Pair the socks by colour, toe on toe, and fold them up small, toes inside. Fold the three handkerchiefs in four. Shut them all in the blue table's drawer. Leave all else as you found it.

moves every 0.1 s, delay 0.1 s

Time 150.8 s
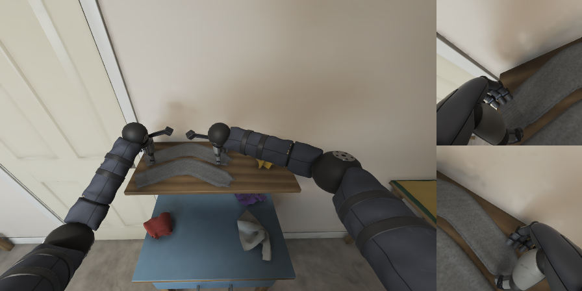C539 R503622387501600505515495599055t515512625i521582626m504583625r488583622l472585609e567571315 L430623387498600505536505407051t515486624i521420625m504420625r487419621l472417609e415607291 E500538

R500500501
R500500502
hold
hold
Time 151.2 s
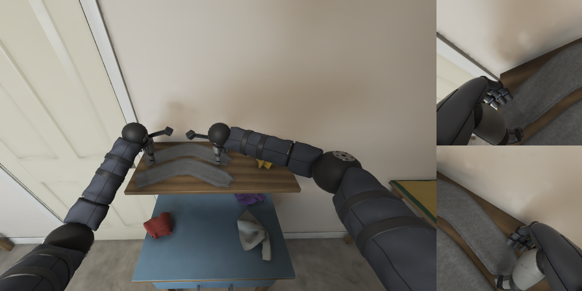C539 R503622387501600505515495599055t515512625i521582626m504583625r488583622l472585609e567571315 L430623387498600505536505407051t515486624i521420625m504420625r487419621l472417609e415607291 E500538

hold
R500502500 L500502500
R501506500 L500506500
R501508500 L500508500
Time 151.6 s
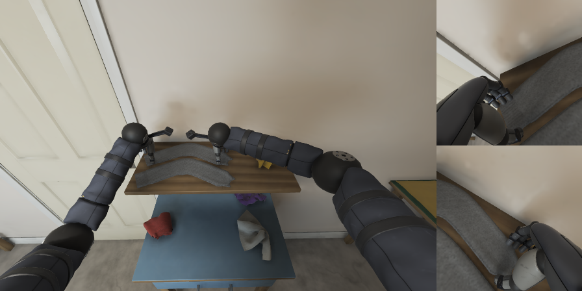C539 R503623387501600505515495599055t515512625i521582626m504583625r488583622l472585609e566571315 L429623387498600505536505407051t515486624i521420625m504420625r487419621l472417609e415608291 E500538

R501507500 L500507500
R501507500 L500506500
R501507499 L501506499
R500507499 L501506499
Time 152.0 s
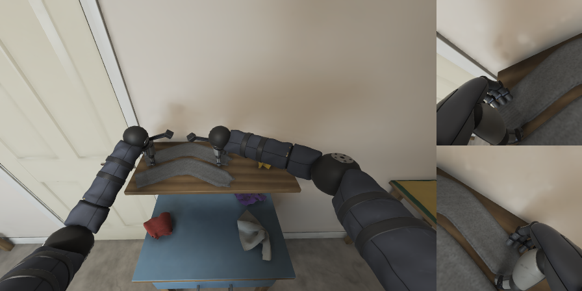C539 R503626387501600505515495599055t515512625i521582626m504583625r488583622l472585609e566573315 L429626387498600505536505407051t515486624i521420625m504420625r487419621l472417609e415609290 E500538

R500506500 L500506500
R500506500
L500506501
Lt500502500
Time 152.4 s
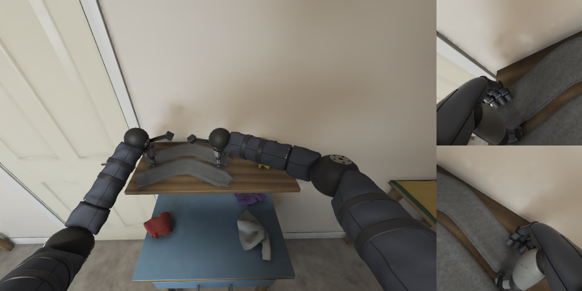C538 R503627388501600505515495599054t515513624i521582626m504583625r488583622l472585609e566573315 L429627387498600505536505407050t515485624i521420625m504420625r487419621l472417609e415609291 E500538

Rt500498500
Rt500503500i500496500m500496500r500496500l500496500 Lt501496500i500504500m500504500r500504500l500504500
R501505501t500504500i500495500m500495500r500495500l500495500 Li500505500m500505500r500505500l500505500
R501504501t500505500i500495500m500495500r500495500l500495500 L499505501m500505500r500505500l500505500
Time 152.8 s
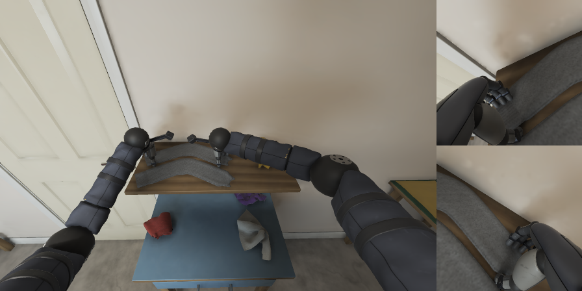C538 R503627387500600505515495599052t515513624i521580626m504581625r488581622l472582609e566573315 L430627387498600505536505407048t514485624i521422625m504422625r487421621l472419609e415609291 E500538

Ri500494500m500495500r500495500l500495500 L499504502t500496500i500504500m500505500r500505500l500505500
R500503503t500504500i500494500m500495500r500495500l500495500 Lt500496500i500504500m500505500r500505500l500505500
Ri500494500m500495500r500495500l500495500 Lt500495500i500504500m500505500r500505500l500505500
Rt499500500i500494500m500495500r500495500l500495500 Lt501500500i500504500m500505500r500505500l501505500
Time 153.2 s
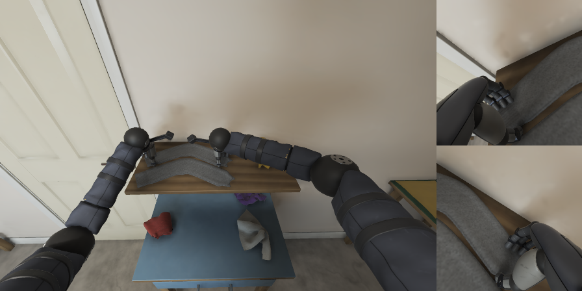C538 R503627387501600505515495599043t515515624i521572626m504573625r488574622l472575609e566573315 L430627387498600505536505407041t514485624i521428625m504429625r487428621l472426609e415609291 E500538

Ri500494500m500495500r500495500l500495500 Li500504500m500505500r500505500l501505500
Ri500494500m500495500r500495500l500495500 Li500504500m500505500r500505500l500505500
Ri500494500m500495500r500495500l500495500 Li500504500m500505500r500505500l500505500
R501503501i500494500m500495500r500495500l500495500 Lt500499500i500504500m500505500r500505500l500505500
